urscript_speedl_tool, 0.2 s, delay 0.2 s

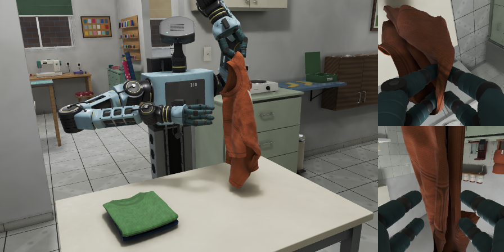R 62 267 1067, 98 1 -19, 19 0 98, 42, tips 19 -29 131, 19 29 131, -19 29 131, -19 -29 131. L 165 66 1067, 44 87 -23, 90 -42 14, 0, tips 17 8 132, 19 -7 133, -19 -6 133, -19 9 133. Base. Camera 548, -1 27 96, 100 4 0

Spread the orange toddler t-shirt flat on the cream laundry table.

speedl(in_tool([0.000, 0.000, 0.000, 0.00, 0.00, 0.00]), a=5) # right
rq_move(160) # right
set_thumb([0.000, 0.000, 0.000]) # right
set_index([0.000, 0.000, 0.000]) # right
set_middle([0.000, 0.000, 0.000]) # right
set_ring([0.000, 0.000, 0.000]) # right
speedl(in_tool([0.000, 0.000, 0.000, 0.00, 0.00, 0.00]), a=5) # left
rq_move(255) # left
set_thumb([0.000, 0.000, 0.000]) # left
set_index([0.000, 0.000, 0.000]) # left
set_middle([0.000, 0.000, 0.000]) # left
set_ring([0.000, 0.000, 0.000]) # left
set_base([0.000, 0.000, 0.00])
